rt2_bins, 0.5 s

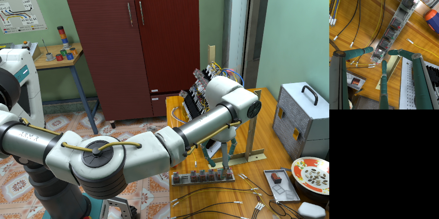R 695 -131 51, 0 0 -100, 1 100 0, 42, tips 0 -42 199, 17 10 200, -17 10 199. Base. Camera 563 -655 672, -4 82 -57, 99 -2 -11

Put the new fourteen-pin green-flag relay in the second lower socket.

0 128 128 120 128 128 128 195 128 128 128 128 128 128 128 128 128 128 128 128
